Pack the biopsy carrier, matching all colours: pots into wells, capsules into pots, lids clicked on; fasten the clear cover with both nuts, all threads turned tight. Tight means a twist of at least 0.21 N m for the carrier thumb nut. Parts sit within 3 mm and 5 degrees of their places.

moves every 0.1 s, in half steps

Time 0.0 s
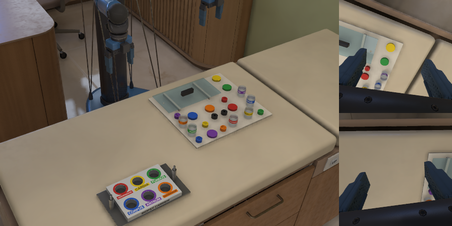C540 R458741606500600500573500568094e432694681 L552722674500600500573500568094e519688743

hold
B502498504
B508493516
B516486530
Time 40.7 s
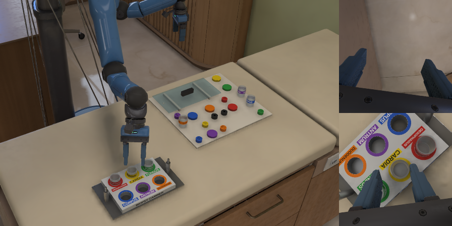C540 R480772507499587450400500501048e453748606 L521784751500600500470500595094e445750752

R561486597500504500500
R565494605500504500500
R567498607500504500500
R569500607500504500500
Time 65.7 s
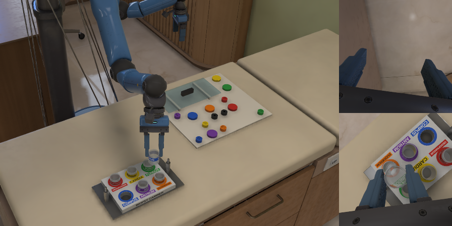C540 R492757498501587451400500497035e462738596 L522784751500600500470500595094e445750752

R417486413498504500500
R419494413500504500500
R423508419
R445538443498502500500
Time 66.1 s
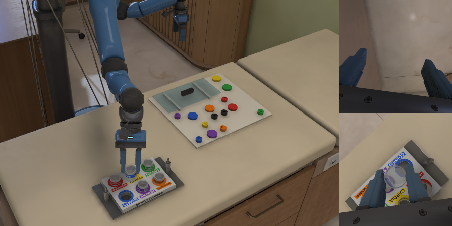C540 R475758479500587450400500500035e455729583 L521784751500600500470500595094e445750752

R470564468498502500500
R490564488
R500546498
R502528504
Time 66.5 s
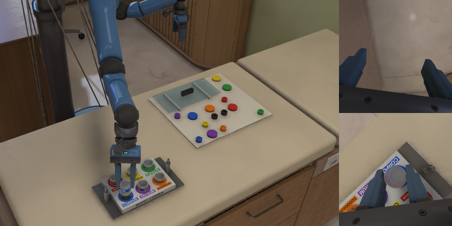C540 R473770477500587450400500500035e453729583 L522784751500600500470500595094e445750752

R502514502
R500506502
hold
hold
hold
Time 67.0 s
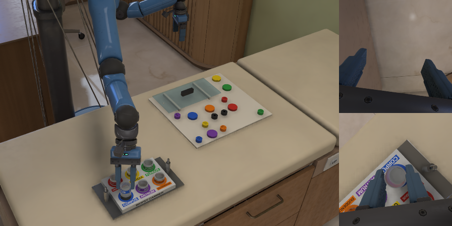C540 R473771477500587450400500500035e453729583 L522784751500600500470500595094e445750752

R500508500
R500518500
R500526500
R500528500
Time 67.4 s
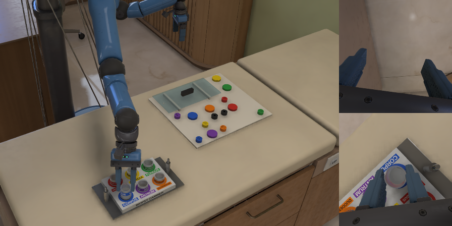C540 R473774477500587450400500500035e453730583 L521784751500600500470500595094e445750752

R500524500
R500516500500500500513
hold
R498500500
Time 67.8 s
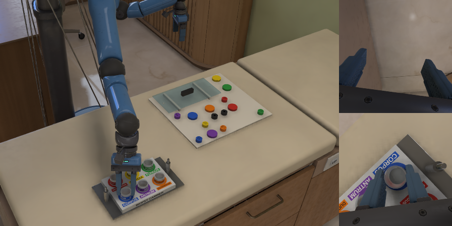C540 R473779477500587450400500500035e453730584 L522784751500600500470500595094e445750752

hold
hold
hold
hold
hold
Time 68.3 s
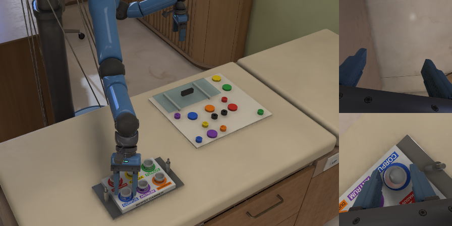C540 R473779477500587450400500500048e453730584 L522784751500600500470500595094e445750752

R502476502500500500489
R506452508
R524440528
R547444552
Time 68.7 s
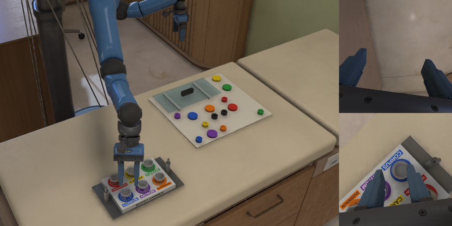C540 R476769481500587450400500500037e454731585 L521784751500600500470500595094e445750752

R567464573
R579486585
R583498591
R583500591
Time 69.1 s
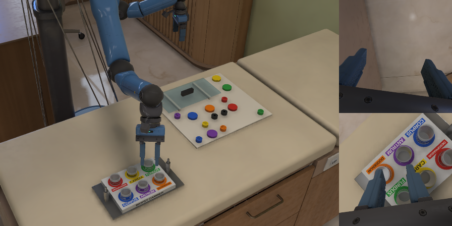C540 R491765498500586450400500500037e460739596 L522784751500600500470500595094e445750752

R581500591
R581498591
R581498591
R583500591
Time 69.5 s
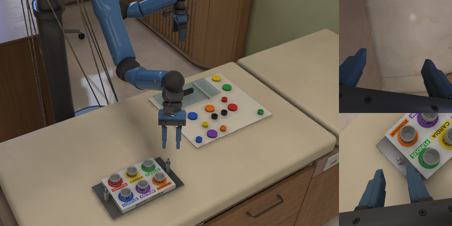C540 R512765520500586450400500500037e466744607 L522784751500600500470500595094e445750752

R581500591
R581498589
R581498589
R577506587
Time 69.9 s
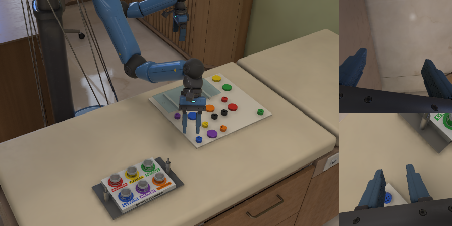C540 R530765541500586450400500500037e473745616 L522784751500600500470500595094e445750752

R563530569
R544552548
R522552524
R506540508
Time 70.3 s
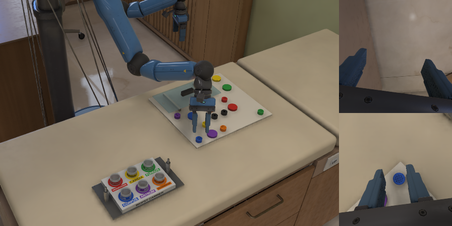C540 R538775550499587450400500500037e476746622 L522784751500600500470500595094e445750752

R500526502
R500514500
hold
hold
hold
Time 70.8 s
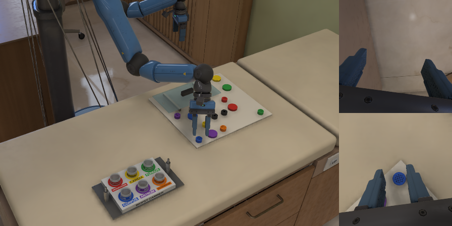C540 R539778550500587450400500500037e475747623 L522784751500600500470500595094e445750752

R496504500
R492510500
R494518500
R498522500
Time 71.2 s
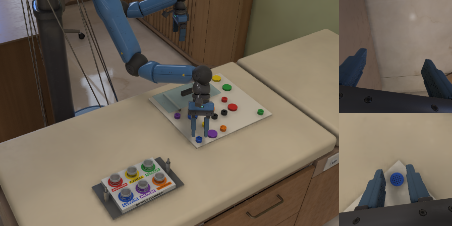C540 R537780550500587450400500500037e474748623 L521784751500600500470500595094e445750752

R500520500
R500514500
R500506500
hold
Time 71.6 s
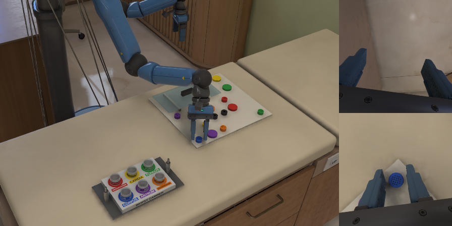C540 R537783550500587450400500500037e473748624 L522784751500600500470500595094e445750752

R500500500500500500486
hold
hold
hold
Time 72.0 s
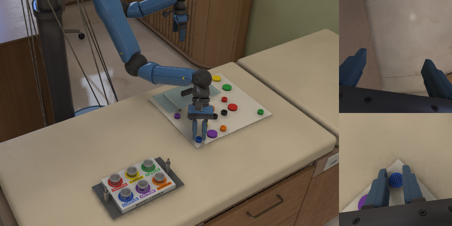C540 R538783550500587450400500500025e473748624 L522784751500600500470500595094e445750752

hold
hold
R498474500500500500497
R494448494
R478434474
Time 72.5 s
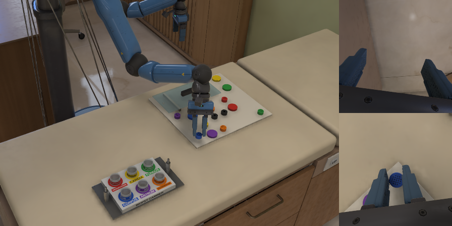C540 R536776548500587450400500500025e474748623 L522784751500600500470500595094e445750752

R457432450
R437450429
R423472413
R419480407
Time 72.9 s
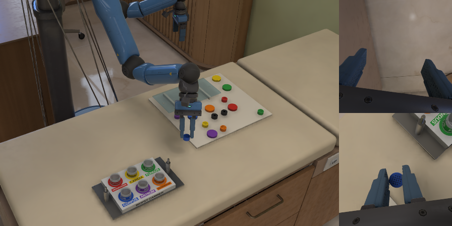C540 R522766532500587450400500500025e471746615 L522784751500600500470500595094e445750752

R419482407
R419484409
R419482407
R419482409
